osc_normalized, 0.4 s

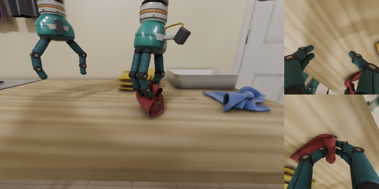R 475 -17 847, -5 4 -100, -76 64 6, 6, tips 0 -11 144, 12 12 146, -12 12 146. L 561 237 883, 0 -1 -100, 72 -69 1, 91, tips 0 54 146, 12 -54 147, -12 -54 147. Base. Head 0 17. Camera 185 0 926, 96 0 -30, 0 -100 0

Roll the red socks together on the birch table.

[-0.091, 0.072, -0.002, -0.008, -0.021, -0.135, 1.00, 0.000, 0.000, 0.000, 0.000, 0.000, 0.000, 0.000, 0.000, 0.000, 0.000, 0.000, 0.000, 0.000, 0.000, 0.000, -0.45, 0.000, 0.000, 0.000, 0.000, 0.000, 0.000, 0.000, 0.000, 0.000, 0.000, 0.000, 0.000, 0.000, 0.000]
